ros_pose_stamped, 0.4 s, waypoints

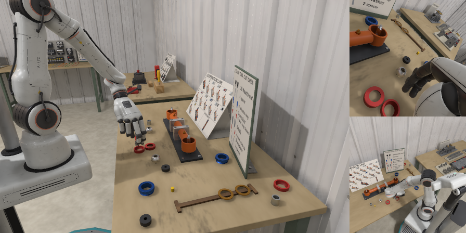R 413 18 74, 0 -1 -100, 1 -100 1, 60, tips 21 26 177, 34 107 178, 9 107 178, -14 57 94, -30 55 85. Base. Camera 104 -858 549, 48 79 -38, 85 -52 -3
pose: {position: {x: 0.4134, y: 0.0185, z: 0.0738}, orientation: {x: 1.000, y: 0.006, z: -0.001, w: 0.003}}
gripper: {position: 0.0602}
thumb: {thumb_x: 0.0213, thumb_y: 0.0259, thumb_z: 0.1768}
index: {index_x: 0.0340, index_y: 0.1075, index_z: 0.1783}
middle: {middle_x: 0.0090, middle_y: 0.1072, middle_z: 0.1780}
ring: {ring_x: -0.0141, ring_y: 0.0574, ring_z: 0.0937}
little: {little_x: -0.0304, little_y: 0.0555, little_z: 0.0849}
base: {forward: 0.0000, left: 0.0000, turn_left: 0.000}

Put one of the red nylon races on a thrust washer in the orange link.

pose: {position: {x: 0.4245, y: 0.0165, z: 0.0399}, orientation: {x: 1.000, y: 0.007, z: -0.002, w: 0.002}}
gripper: {position: 0.0485}
thumb: {thumb_x: 0.0213, thumb_y: 0.0329, thumb_z: 0.1768}
index: {index_x: 0.0340, index_y: 0.1019, index_z: 0.1783}
middle: {middle_x: 0.0089, middle_y: 0.1034, middle_z: 0.1780}
little: {little_x: -0.0301, little_y: 0.0555, little_z: 0.0850}
base: {forward: -0.0001, left: 0.0001, turn_left: 0.000}
